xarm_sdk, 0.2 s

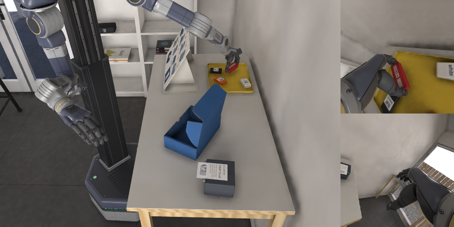R 501 -289 1110, 58 7 -81, 81 11 58, 88, tips 15 -5 125, 21 98 126, 4 98 125, -12 99 122, -28 99 105. L 252 699 845, 0 2 -100, 13 -99 -2, 84, tips 15 2 124, 23 -96 125, 6 -97 125, -10 -40 58, -21 -39 53. Base. Camera 1172 -515 1768, -60 47 -65, 65 76 -5
right.set_servo_cartesian([500.8, -289.3, 1110.3, 144.6, 0.4, 97.3])
right.set_gripper_position(782)
right.move_thumb(15.3, -5.0, 124.6)
right.move_index(21.0, 98.2, 125.7)
right.move_middle(3.9, 98.3, 125.3)
right.move_ring(-12.2, 98.8, 122.0)
right.move_little(-28.0, 98.7, 105.3)
left.set_servo_cartesian([252.0, 699.2, 845.4, -179.0, 0.1, 7.6])
left.set_gripper_position(744)
left.move_thumb(15.1, 2.3, 124.3)
left.move_index(23.5, -96.4, 124.9)
left.move_middle(6.0, -97.0, 125.0)
left.move_ring(-10.0, -39.8, 58.2)
left.move_little(-21.0, -39.1, 52.7)
base.move(0.0, 0.0, 0.0)

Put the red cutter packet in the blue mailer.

right.set_servo_cartesian([500.8, -289.6, 1110.1, 144.6, 0.3, 97.3])
right.move_thumb(15.4, -5.1, 124.6)
right.move_index(20.9, 98.0, 125.6)
right.move_middle(3.7, 97.9, 125.3)
right.move_ring(-12.2, 98.6, 122.1)
right.move_little(-27.5, 98.7, 105.1)
left.set_servo_cartesian([258.8, 700.4, 893.2, -179.1, 0.2, 5.7])
left.set_gripper_position(613)
left.move_thumb(15.8, -16.4, 125.3)
left.move_index(22.6, -85.3, 126.0)
left.move_middle(6.1, -86.9, 124.9)
left.move_ring(-9.9, -40.8, 56.4)
left.move_little(-20.7, -39.5, 52.2)
